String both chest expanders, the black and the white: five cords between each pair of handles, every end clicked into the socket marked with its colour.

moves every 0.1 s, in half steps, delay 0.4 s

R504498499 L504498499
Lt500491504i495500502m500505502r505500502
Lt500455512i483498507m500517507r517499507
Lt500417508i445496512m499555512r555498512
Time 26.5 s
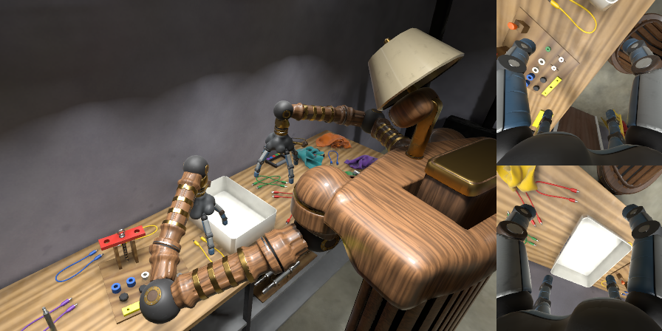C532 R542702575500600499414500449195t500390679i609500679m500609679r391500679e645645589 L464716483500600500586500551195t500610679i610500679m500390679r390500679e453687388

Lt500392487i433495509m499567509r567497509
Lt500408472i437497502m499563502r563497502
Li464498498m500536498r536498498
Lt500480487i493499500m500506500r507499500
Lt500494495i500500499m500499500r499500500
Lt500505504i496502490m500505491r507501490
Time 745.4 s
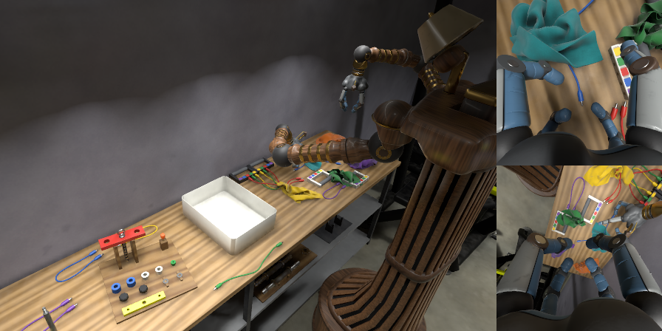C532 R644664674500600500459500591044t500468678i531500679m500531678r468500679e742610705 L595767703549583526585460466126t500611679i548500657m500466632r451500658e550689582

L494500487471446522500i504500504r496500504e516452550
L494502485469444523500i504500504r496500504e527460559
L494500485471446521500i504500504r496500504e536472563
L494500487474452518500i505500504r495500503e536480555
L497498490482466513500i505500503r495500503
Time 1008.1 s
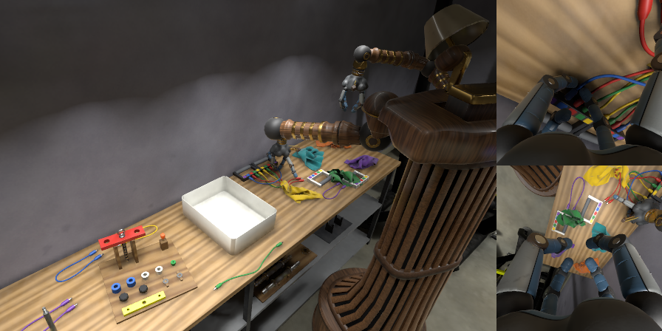C532 R644664674500600500459500591044t500468678i531500679m500531678r468500679e746609690 L561781697496600496567500426163t500648655i517500679m500466632r486500678e541668606

hold
Li488500493
Li484500491
Li483499490
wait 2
L500498502
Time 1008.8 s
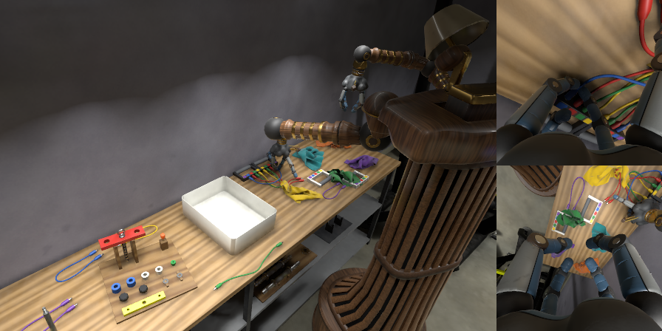C532 R644664673500600500459500591044t500468678i531500679m500531678r468500679e746609690 L561781697497600496567500426163t500648655i512500679m500466632r489500678e541668606

L499500504
L497500508500498502500r510500495e511498517
L498498510500496502500r515500492
L499498510500496502500i483499490r516500490
L499498508500496500500i483497490r517498490
L499498506i483494490r517495490
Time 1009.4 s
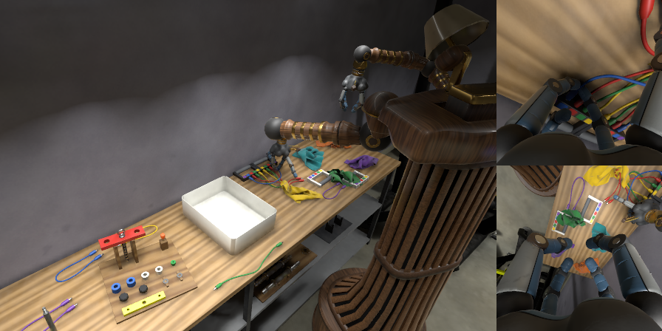C532 R644664673500600500459500591044t500468678i531500679m500531678r468500679e746609690 L560782697497600496567500426163t500648655i511500679m500466632r489500679e541668607

Li483491490r517492490
Li483488489r517490490
Lr517488489
Li484492490r517492490
Li483496490r517496490
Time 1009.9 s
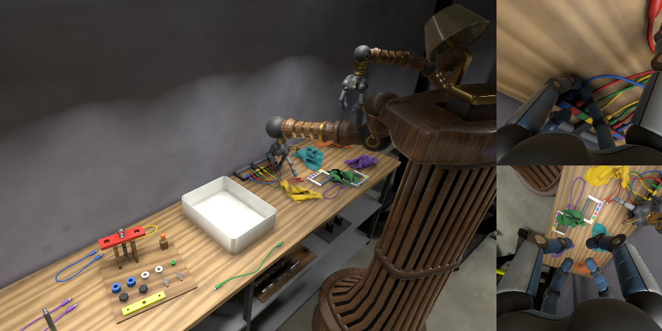C532 R644664673500600500459500591044t500468678i531500679m500531678r468500679e746609690 L560782699496600495569499428163t500648655i511503679m500466632r489503679e543667609

hold
hold
hold
Li484494490
hold
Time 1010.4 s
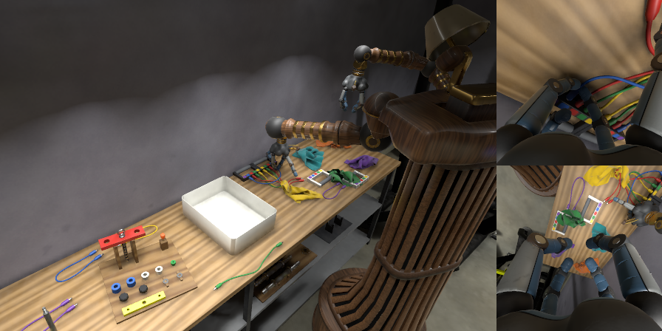C532 R644664673500600500459500591044t500468678i531500679m500531678r468500679e746609690 L560782699496600495569499428163t500648655i511501679m500466632r489501679e543668609

Lr516494490
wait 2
L493498505
L489498506
L487500510
L488500514
L488500512
L486500512
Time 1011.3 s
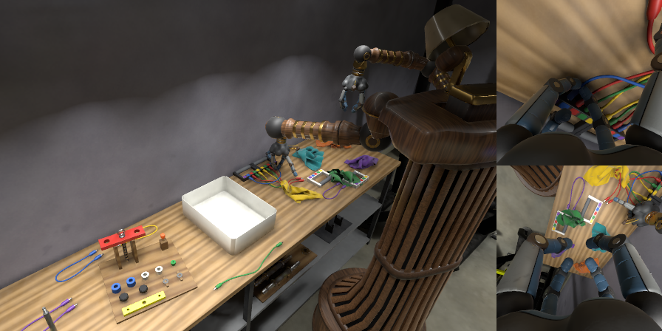C532 R644664673500600500459500591044t500468678i531500679m500531678r468500679e746609690 L560782699496600495569499428163t500648655i510503679m500466632r489503679e543668609

hold
hold
hold
L485498510
L483498511
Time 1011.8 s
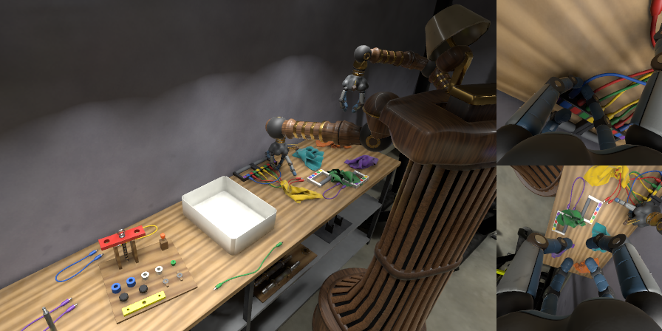C532 R644664673500600500459500591044t500468678i531500679m500531678r468500679e746609690 L559782700497600495569499427163t500648655i510508678m500466632r489508679e544668610

L484498513
L484498515
L482500515
L482500513
hold
hold
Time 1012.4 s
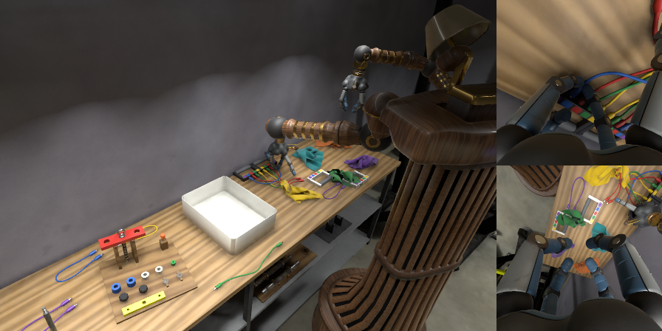C532 R644664673500600500459500591044t500468678i531500679m500531678r468500679e746609690 L558782701497600495569498427163t500648655i510510678m500466632r488509678e544669611

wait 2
L483500509
L481498509
L481498511
L484500513
L483500511
L481500509
